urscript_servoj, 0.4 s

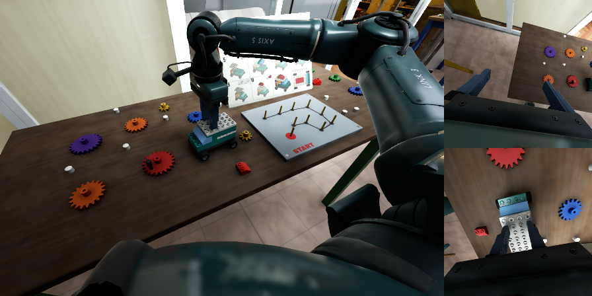R joints 102 41 -95 98 -81 91 -39, 474 -177 99, 1 1 -100, 100 9 1, 37. L joints 16 105 29 112 107 -94 28, 365 403 340, 57 1 -82, 0 -100 -1, 110. Torso joints 229. Base. Head -26 46. Camera 98 -34 399, 63 -30 -71, -44 -90 0
servoj([1.7808, 0.7194, -1.6611, 1.7033, -1.4053, 1.5852, -0.6785]) # right
rq_move(170) # right
servoj([0.2804, 1.8378, 0.5075, 1.9498, 1.8646, -1.6421, 0.4930]) # left
rq_move(0) # left
set_torso([0.229])
set_base([0.000, 0.000, 0.0000])
set_head([-0.4507, 0.8004])

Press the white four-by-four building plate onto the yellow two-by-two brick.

servoj([1.7970, 0.7232, -1.6918, 1.7146, -1.4008, 1.5709, -0.6761]) # right
servoj([0.2716, 1.8543, 0.5127, 1.9374, 1.8758, -1.6366, 0.4882]) # left
set_torso([0.226])
set_head([-0.4485, 0.8004])
